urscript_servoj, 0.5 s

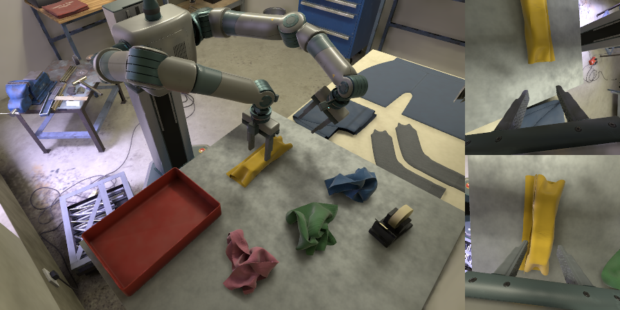R joints 115 8 -126 87 -59 63 -28, 634 -17 86, -1 0 -100, 100 1 -1, 68. L joints 101 15 -121 44 -50 106 -65, 682 216 105, -50 -1 -87, -87 -1 50, 64. Torso joints 659. Base. Camera 1134 -585 887, -51 45 -73, 70 71 -5
servoj([2.0123, 0.1469, -2.2060, 1.5146, -1.0312, 1.0935, -0.4907]) # right
rq_move(119) # right
servoj([1.7544, 0.2628, -2.1105, 0.7672, -0.8725, 1.8453, -1.1418]) # left
rq_move(128) # left
set_torso([0.659])
set_base([0.000, 0.000, 0.0000])

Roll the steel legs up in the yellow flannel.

servoj([1.9353, 0.1174, -2.2326, 1.5181, -1.1048, 1.0165, -0.4361]) # right
servoj([1.7555, 0.2634, -2.1120, 0.7688, -0.8745, 1.8458, -1.1421]) # left
set_base([0.000, 0.000, 0.0004])
